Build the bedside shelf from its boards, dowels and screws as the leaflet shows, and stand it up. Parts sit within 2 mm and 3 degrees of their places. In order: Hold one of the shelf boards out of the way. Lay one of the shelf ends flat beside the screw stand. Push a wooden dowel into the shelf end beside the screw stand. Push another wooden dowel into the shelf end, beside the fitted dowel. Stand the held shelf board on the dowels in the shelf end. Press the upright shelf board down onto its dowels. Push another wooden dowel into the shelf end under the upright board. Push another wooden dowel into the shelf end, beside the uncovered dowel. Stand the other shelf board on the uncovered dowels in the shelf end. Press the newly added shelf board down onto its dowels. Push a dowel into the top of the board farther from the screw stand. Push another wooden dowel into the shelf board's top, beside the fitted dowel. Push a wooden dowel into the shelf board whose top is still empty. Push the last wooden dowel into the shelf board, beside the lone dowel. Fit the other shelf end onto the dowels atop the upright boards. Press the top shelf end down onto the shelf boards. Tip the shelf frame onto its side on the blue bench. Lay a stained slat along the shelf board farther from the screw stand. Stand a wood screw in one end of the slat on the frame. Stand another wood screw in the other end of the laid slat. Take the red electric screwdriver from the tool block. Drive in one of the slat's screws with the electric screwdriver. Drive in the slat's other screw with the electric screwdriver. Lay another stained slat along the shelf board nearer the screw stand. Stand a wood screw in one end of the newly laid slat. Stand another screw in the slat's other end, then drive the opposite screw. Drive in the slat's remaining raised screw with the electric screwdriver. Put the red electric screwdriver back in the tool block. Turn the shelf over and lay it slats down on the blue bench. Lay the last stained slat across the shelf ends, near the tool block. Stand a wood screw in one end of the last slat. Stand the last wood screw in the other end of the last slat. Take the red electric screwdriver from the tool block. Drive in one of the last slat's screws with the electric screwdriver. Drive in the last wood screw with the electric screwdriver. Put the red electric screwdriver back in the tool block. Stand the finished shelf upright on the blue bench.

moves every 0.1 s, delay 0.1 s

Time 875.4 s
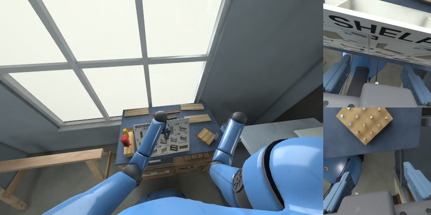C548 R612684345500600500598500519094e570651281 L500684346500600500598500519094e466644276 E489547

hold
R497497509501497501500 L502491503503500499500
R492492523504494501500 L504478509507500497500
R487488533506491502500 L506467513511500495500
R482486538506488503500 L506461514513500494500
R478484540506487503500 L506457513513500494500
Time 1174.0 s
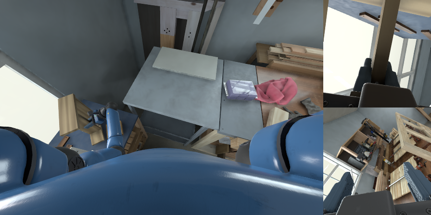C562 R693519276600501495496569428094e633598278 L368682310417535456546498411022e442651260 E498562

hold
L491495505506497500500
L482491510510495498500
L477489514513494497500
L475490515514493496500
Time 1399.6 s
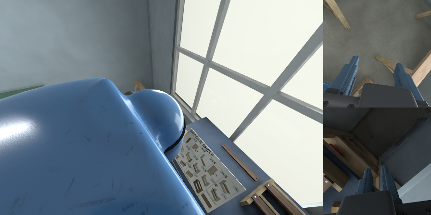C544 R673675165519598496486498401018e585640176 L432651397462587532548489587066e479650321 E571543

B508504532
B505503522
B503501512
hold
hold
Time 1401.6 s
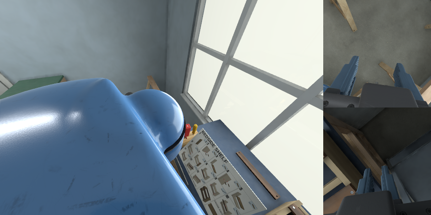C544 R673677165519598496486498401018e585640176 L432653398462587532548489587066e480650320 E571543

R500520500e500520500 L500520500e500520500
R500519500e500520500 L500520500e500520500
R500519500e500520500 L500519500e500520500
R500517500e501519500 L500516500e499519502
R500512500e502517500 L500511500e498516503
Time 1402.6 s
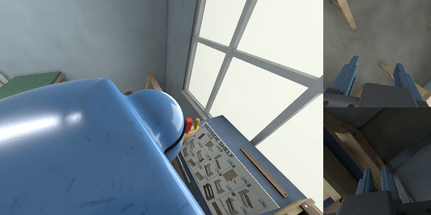C544 R673675165519598496486498401018e586640176 L432651398462587532548489587066e479650321 E571543

E498500
E486500
E463499
E434498
E404496
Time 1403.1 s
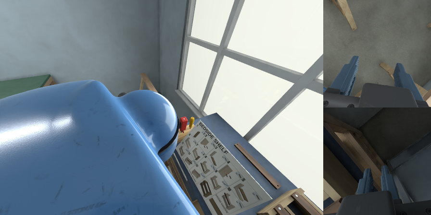C543 R679675181520598498496498400018e590640184 L417651390459587529540489591066e471650319 E566543

E378495
E358495
E347495
E343494
E349494
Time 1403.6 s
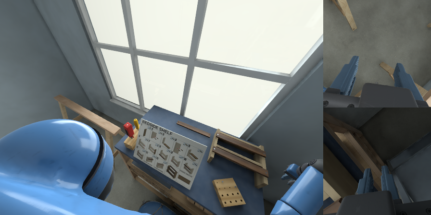C542 R667675310516598511562498422018e598640254 L332652295451587495470489595066e420650277 E525542

E362495
E383496
E410497
E442498
hold
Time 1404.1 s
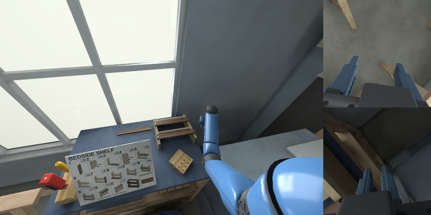C540 R580676396506598519598498478018e562641309 L328652175465587465418489555066e408651215 E486540

hold
hold
hold
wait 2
R498499501500501500540
R491493510499505502540
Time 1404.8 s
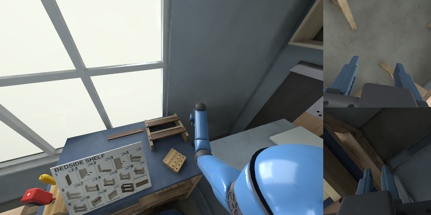C540 R569676401505598519599498485018e556641313 L332652163467587463414489550066e410651209 E482540

R482487520499510503540
R474484523498514504540
R470485522498516504540
R467486518498516504530
R464488513497517504500
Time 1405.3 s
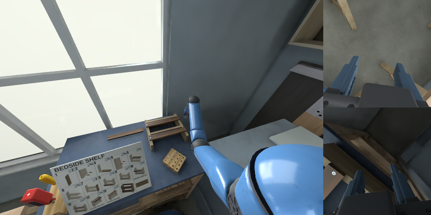C540 R556669411503599515592504462055e552632323 L332652163467587463414489550066e410651209 E482540

R463490508497517504500
R463492505498517504500
R463495502497518503500
R463497500497518502500
R463499498497518502500
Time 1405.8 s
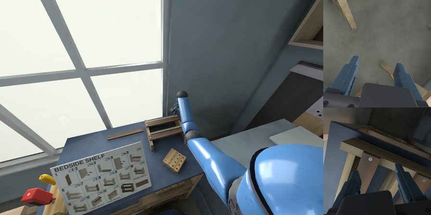C540 R535665414500600509574506433064e543623331 L332652163467587463414489550066e409651209 E482540

R463499496497518502500
R463498494497517502500
R464498494497517502500
R466497494497517501500
R469496494497515500500
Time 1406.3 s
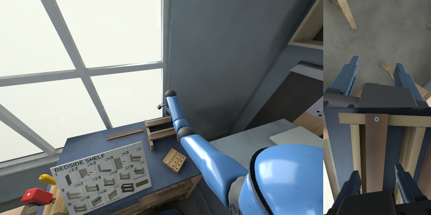C540 R515664412500600503547503412064e533618333 L332652163467587463414489550066e410651209 E482540

R473496494498513500500
R478495496498510500500
R488496498499506500500
hold
hold
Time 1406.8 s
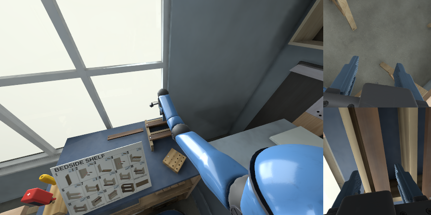C540 R504662410500600500529500404064e526614334 L332653163467587463414489550066e410651209 E482540

R501500500
R500502500
R500509500
R501517500
R501520500500500501500
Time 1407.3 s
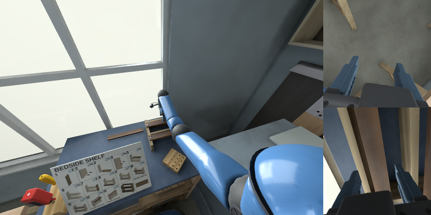C540 R504665410500600500529500404064e526614334 L332652163467587463414489550066e410651209 E482540

R501520500
R501520500
R500518500
R500510500
R500503500
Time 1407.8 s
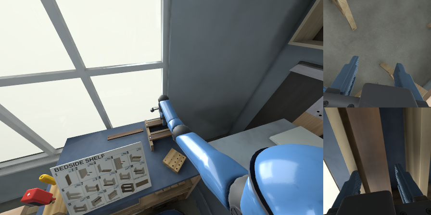C540 R504676410499600499529500404064e527615333 L332652163467587463414489550066e409651209 E482540

hold
R500500499500500500460
R500499499500500500460
R500499500500500500460
hold
hold
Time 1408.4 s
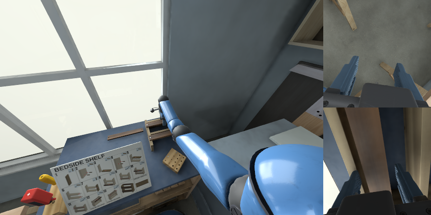C540 R504676410499600500529500404064e527615333 L332652163467587463414489550066e409651209 E482540

R500500500500500500460
R500500500500500500460
hold
R500499500
R500493500
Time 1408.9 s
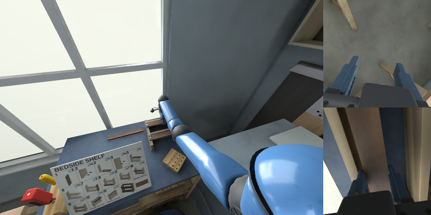C540 R504676410499600500529500404039e527615333 L332652163467587463414489550066e409651209 E482540

R500485500
R500478500
R500478498
R500482498
hold
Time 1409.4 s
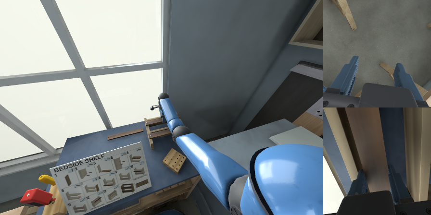C540 R504670409499600501529501404039e527616332 L332652163467587463414489550066e409651209 E482540

R500494499
hold
hold
R501495498498500499500
hold
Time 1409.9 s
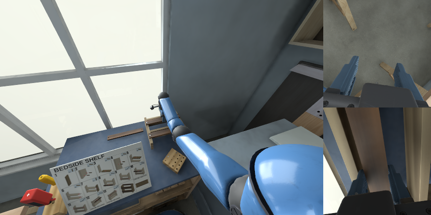C540 R504669410499600501529501404039e527616332 L332652163467587463414489550066e409651208 E482540

R494489497499498501500 L495499505501502501479
R483478495500495504500 L485498519504506503500
R475467494501493505500 L477497532506509505500
R471461493501492506500 L474496539507510505500
R470456493502491508500 L474495544507511505500
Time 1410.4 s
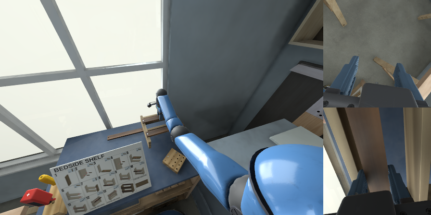C540 R494657408491600502539505408039e524615332 L324651176458587473421480558066e407650211 E482540

R470452494503489509500 L475494548508512506500
R473450495504489509500 L478492550509513506500
R475449496504489509500 L481491551510513505500
R476448497504488509500 L484491552510513504500
R477447498505487509500 L486490553509512504500
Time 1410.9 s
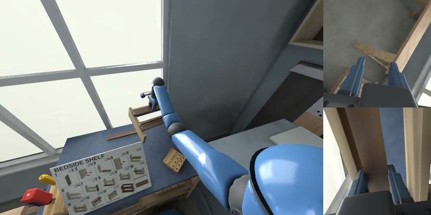C540 R480634406474596506554520418039e521611333 L313647201448585496437464569045e404649215 E482540

R479445498506488509500 L489489554509512504500
R481445497506488509500 L492489554510513504500
R482445497506488510500 L495488554511513503500
R483444497506487511500 L498487554510513503500
R484445496506487510500 L501487554510513502500
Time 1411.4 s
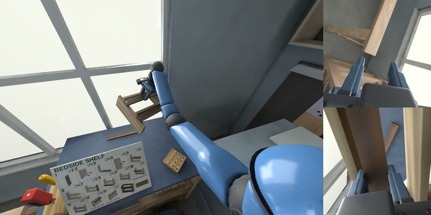C540 R468606405454588508567540437039e518599338 L308641232445580524457448574045e400648221 E482540

R485446495506488510500 L504486554510512501500
R485448493506488511500 L507485553510512501500
R486450492506487511500 L509485553511513501500
R487452490506487511500 L512484552511513501500
R487454488505488512500 L516484551510513500500
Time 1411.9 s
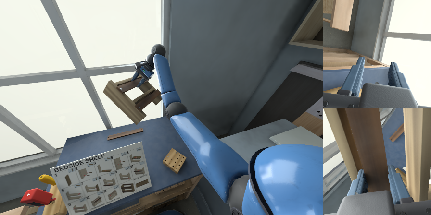C540 R459579403435576503570561462039e518585341 L311634263452571551476434571045e398646227 E482540

R487457487504488512500 L519483550510513499500
R487460486504488512500 L521482549510513499500
R487464484504488513500 L523482547510513499500
R487468482503488513500 L525482546510514498500
R488471481501488513500 L528481544510514497500
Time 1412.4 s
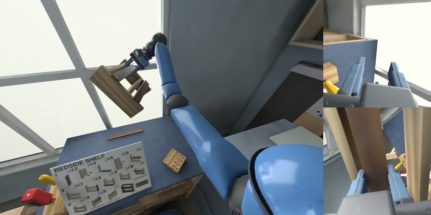C540 R451558395420559490560579484039e519575343 L322625292469561573491422561045e397645235 E482540

R487475480500488513500 L531480542510514497500
R487480479499489513500 L534479540509514497500
R487484477498489514500 L536479539509514496500
R489489476497488514500 L537479537509514496500
R489494476496488514500 L539478534509514496500
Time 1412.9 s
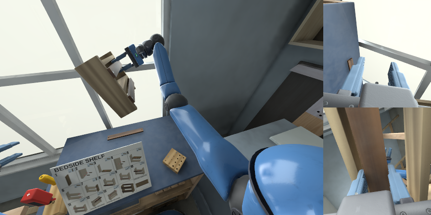C540 R443548384413538469541591495039e517574343 L340614316494548588501412548045e396643243 E482540

R489498476495488513500 L542477532509515495500
R490502475493489513500 L543477529509515495500
R492504475492490512500 L544477527508515494500
R493508475493490511500 L546477524508515494500
R494509476493491510500 L548476521508516494500
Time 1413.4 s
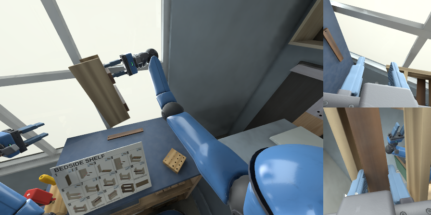C540 R437550371416513447521598492039e514584340 L364602334524533591503406533045e397641251 E482540

R496509480493492509500 L548476517507516493500
R499505486495495506500 L548476514506516493500
R500501493497498503500 L548476512506516493500
L548476509506516493500
L547477505506516493500
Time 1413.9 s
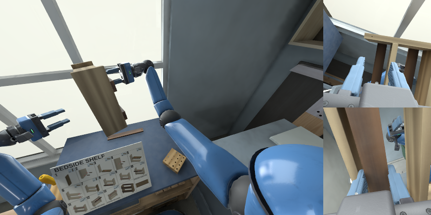C540 R435555364421502438513598487039e511593337 L390589343554516583498402521045e400639260 E482540

L544478502505516493500
R501496498 L540479500504515493500
L535481498503513494500
L530484497503511495500
L521489497502508497500
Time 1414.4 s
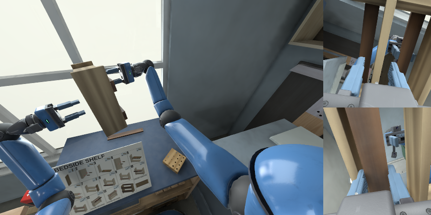C540 R435555364421502438513598487039e511593337 L412578345576503565491402515045e404637267 E482540

L509495497
hold
L500499498
hold
hold
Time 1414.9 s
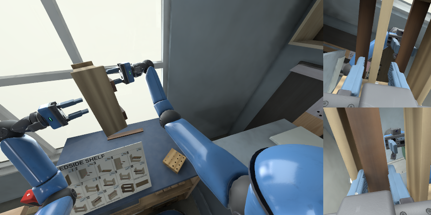C540 R435555364421502438513598487039e511593337 L416576344579501561490402514045e405636269 E482540

hold
R502495497 L502498497
hold
hold
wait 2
L505499502501500499500
